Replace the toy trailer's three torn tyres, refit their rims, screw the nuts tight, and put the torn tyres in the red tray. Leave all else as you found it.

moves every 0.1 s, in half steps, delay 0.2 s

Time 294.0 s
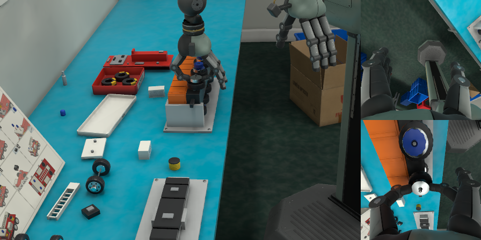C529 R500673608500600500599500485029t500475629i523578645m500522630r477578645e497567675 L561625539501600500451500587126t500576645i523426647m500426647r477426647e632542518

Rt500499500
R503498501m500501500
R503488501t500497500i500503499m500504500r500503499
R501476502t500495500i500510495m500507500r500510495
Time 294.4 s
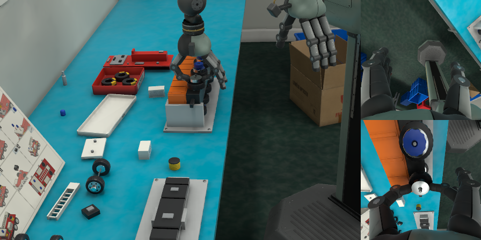C529 R500673608500600500599500485032t500473629i523578645m500523630r477578645e497567675 L561625539501600500451500587126t500576645i523426647m500426647r477426647e632542518

R501466502t500495500i500514492r500514493
R503464501t500498500i500514492m500503500r500514492
R503472501i500513491r500513492
R502482504i500511492r500511492e506486499
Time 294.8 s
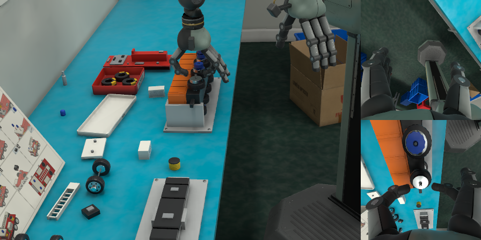C529 R500667608500600500599500485043t500469628i523590639m500529630r477591638e499564676 L561625539501600500451500587126t500576645i523426647m500426647r477426647e632542518

R501490502i500508493r500508493
hold
Rr500502498
Rr500504496
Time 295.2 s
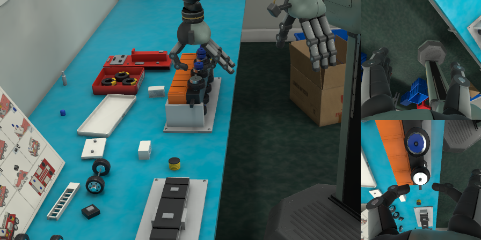C529 R500664608500600500599500485042t500469628i523601630m500529630r477599632e499562677 L561625539501600500451500587126t500576645i523426647m500426647r477426647e632542518

Rt500500501m500500501r500502498
Rt500495506i500497503m500505506r500498501
Rt500483514i500488509m500519514r500490507
Rt500465517i500478515m500534516r500486509
Rt500465512i500476514m500537510r500482509
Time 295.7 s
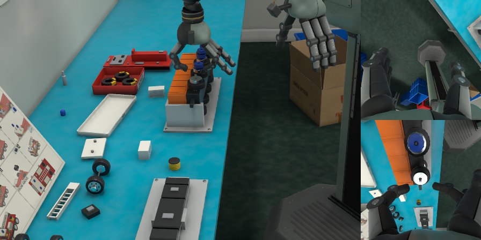C529 R500664608500600500599500485054t500464634i523599632m500536637r477593637e499562677 L561625539501600500451500587126t500576645i523426647m500426647r477426647e632542518

Rt500470503i500482509r500488505
Rm500512499
Rr500498500
Rr500499500
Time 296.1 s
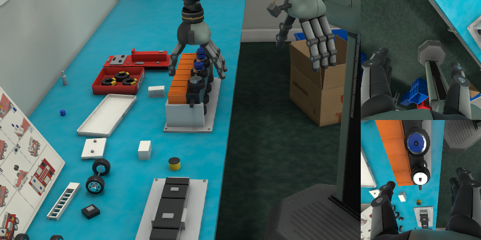C529 R500664608500600500599500485126t500427646i523575646m500573647r477575647e499562677 L561625539501600500451500587126t500576645i523426647m500426647r477426647e632542518

R502496504t500501500i500497501m500499500r500498500
R502484504t500506500i500494500m500495500r500494500
R502470504500498500500t500509500i500491500m500491500r500492500
R504462513500490500500t500510500i500490500m500490500r500490500
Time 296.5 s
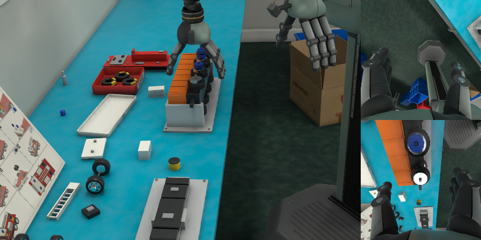C529 R500663608500600500599500485126t500427645i523572647m500571647r477572647e500562677 L561626539501600500451500587126t500576645i523426647m500426647r477426647e632542518

R507464528500478500500t500510500i500490500m500490500r500490500
R507476552500456500500t500508500i500489500m500490500r500489500
R510492573500438500500t500506500i500489500m500489500r500489500
R510498582500430500500t500506500i500488500m500489500r500489500e509490571
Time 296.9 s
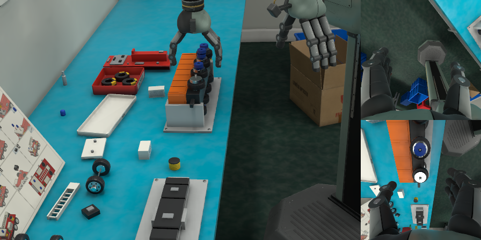C529 R501656614500600500600500504103t500438646i523559647m500559647r477559647e501557684 L561626539501600500451500587126t500576645i523426647m500426647r477426647e632542518

R512500585500428500500t500506499i500489500m500489500r500489500e513490574
R514500584501428502500t500507499i500488500m500489500r500489500
R514498580503432501500t500508499i500488500m500489500r500489500
R511498570502440499500t500509500i500488500m500489500r500488500
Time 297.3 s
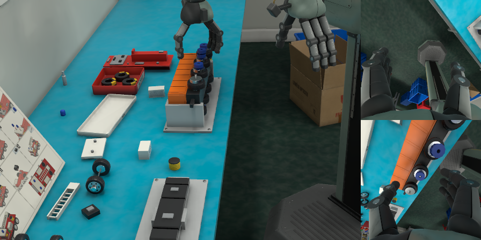C529 R504656632500600499584501554083t500445645i523545647m500546647r477546647e504556702 L561625540501600500451500587126t500576645i523426647m500426647r477426647e632542518

R509500556502452499500t500510500i500488500m500488500r500488500
R506500537501466502500t500510500i500488500m500488500r500488500
R504498522500480500500t500510500i500495500m500489500r500489500
R503498510500490500500t500510500i500495500m500495500r500495500
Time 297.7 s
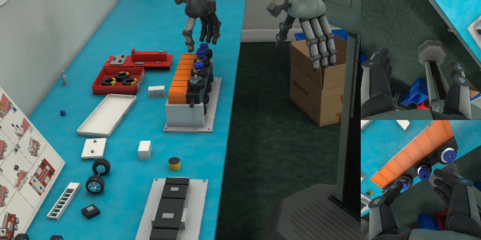C529 R506657644500600499559501581060t500455645i523531647m500532647r477532647e506558714 L561625540501600500451500587126t500576645i523426647m500426647r477426647e632542518

Rt500511500i500496500m500496500r500496500
Rt500512500
Rt500501500i500499500
Rt500505499i500496499m500496499r500496499
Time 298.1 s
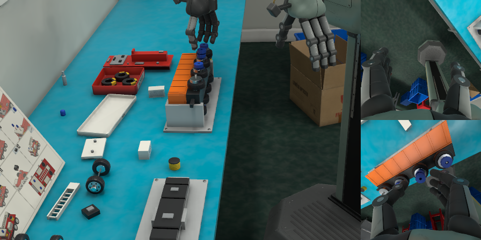C529 R506656645500600499555501584042t500466645i523526647m500526647r477526647e507558715 L561625540501600500451500587126t500576645i523426647m500426647r477426647e632542518

Rt500503500i500499500m500499500r500499500
Rt500505500
Rt500501500
Rt500506498i500497499m500497499r500497499
R502506499t500503500i500501500m500501500r500501500
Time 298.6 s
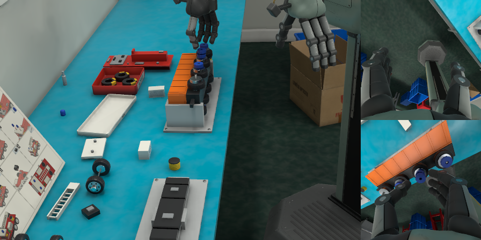C529 R506656645500600499555501583036t500471645i523524647m500524647r477524647e507558715 L561625540501600500451500587126t500576645i523426647m500426647r477426647e632542518

R501514497t500502500i500501500m500501500r500501500
R501522497e492504484
R502526499t500501500i500499500m500498500r500498500
R503522501t500504500i500495500m500495500r500495500
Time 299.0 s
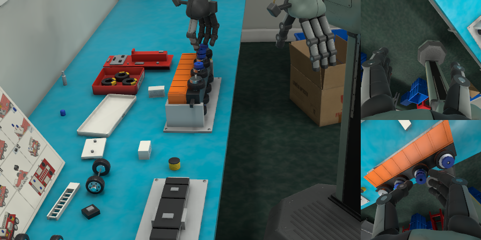C529 R506659645500600499555500583034t500473645i523525646m500524647r477524647e506559714 L561625540501600500451500587126t500576645i523426647m500426647r477426647e632542518

R503514501e491518495
Rt500504500i500495500m500495500r500495500e491520500
R501500502t500504500i500495500m500496500r500496500
Rt500504500
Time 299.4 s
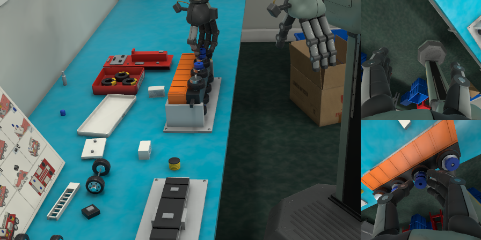C529 R506663645500600499555500583026t500477645i523520646m500520647r477520647e504562713 L561626540501600500451500587126t500576645i523426647m500426647r477426647e632542518

Rt500502499i500500499m500498499r500499499
Rt500507498i500499499m500496498r500498499
Rt500511496i500496498m500493497r500496498
Rr500496499
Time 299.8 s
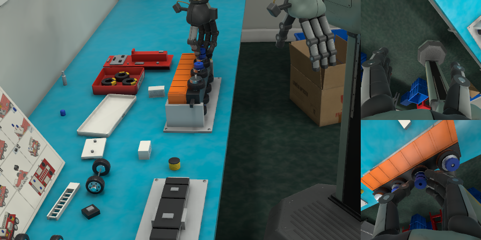C529 R506663645500600499555501583024t500478644i523517646m500520647r477517646e504562713 L561625540501600500451500587126t500576645i523426647m500426647r477426647e632542518

Rt500510497i500496499m500490497r500495499
Ri500497500m500488497
hold
R502496499i500498500m500486496
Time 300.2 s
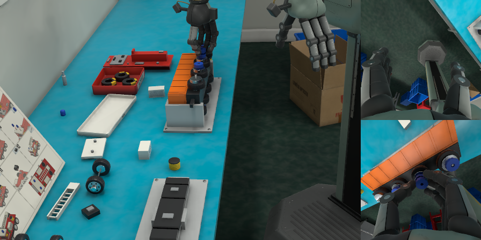C529 R506663645500600499555501583022t500482644i523513645m500522647r477512645e504562713 L561625540501600500451500587126t500576645i523426647m500426647r477426647e632542518

R502486499r500499500
R502478499500498500500
R500478487500484500500
R499482470500468500500
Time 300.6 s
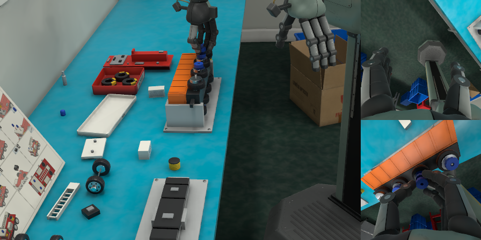C529 R506661645500600499555501584022t500482644i523511645m500521647r477511645e504561714 L561625540501600500451500587126t500576645i523426647m500426647r477426647e632542518

R497490453502452499500
R497496442502440499500
R497498437500434500500
R497498437498432501500
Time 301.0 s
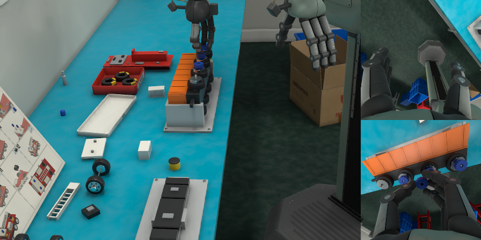C529 R505659635501600500524500597022t500482644i523511645m500521647r477511644e503558704 L561625540501600500451500587126t500576645i523426647m500426647r477426647e631542518

R497498437498434501500
R498498439499436503500e504486429
R497498442501438502500
R497498446500442500500
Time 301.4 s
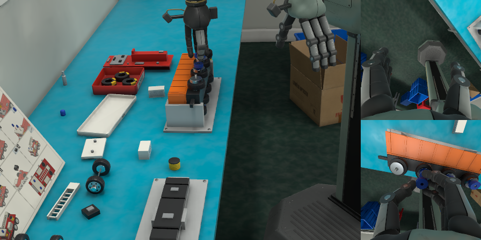C529 R503659621500600500474500597022t500482644i523511645m500521647r477511644e502556689 L561625540501600500451500587126t500576645i523426647m500426647r477426647e632542518

R498504459498454501500
R498508472498468501500
R499510489
R502510499500496500500
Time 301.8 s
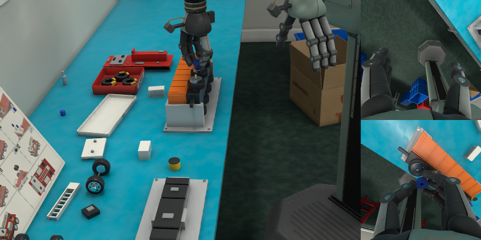C529 R502659611500600500442500582022t500482644i523511645m500521647r477511644e503555679 L561626539501600500451500587126t500576645i523426647m500426647r477426647e632542518

R501506502
hold
Rm500485495
hold
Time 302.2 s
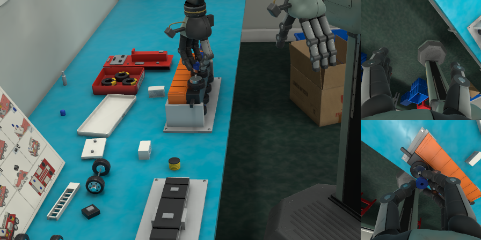C529 R502661611500600500441500581022t500482644i523511645m500521647r477511644e503556678 L561625539501600500451500587126t500576645i523426647m500426647r477426647e632542518

hold
R496500495
R492504488
R492508488
R497510493
R499510498
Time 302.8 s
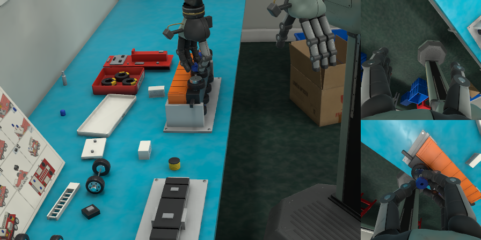C529 R501662609500600500441500581022t500482644i523511645m500521647r477511644e503557676 L561625539501600500451500587126t500576645i523426647m500426647r477426647e632542518

R501508502
hold
R501500502
hold
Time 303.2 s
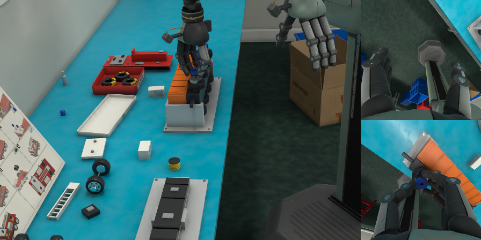C529 R500664608500600500441500581022t500482644i523511645m500521647r477511644e502558675 L561625539501600500451500587126t500576645i523426647m500426647r477426647e632542518

hold
R501502502
R501506502
R502508504
